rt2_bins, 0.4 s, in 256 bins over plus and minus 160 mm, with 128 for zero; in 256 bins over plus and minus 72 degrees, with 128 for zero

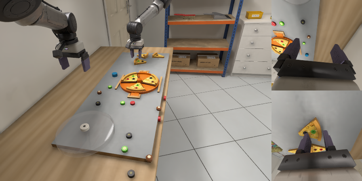R 248 -234 69, 0 1 -100, 100 2 0, 39. L 375 230 198, 0 0 -100, 100 -3 0, 94. Base. Camera -70 800 495, 26 -80 -54, -96 -27 -6

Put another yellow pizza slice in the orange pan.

0 128 128 125 128 128 128 149 128 128 128 128 128 128 0 128 128 128
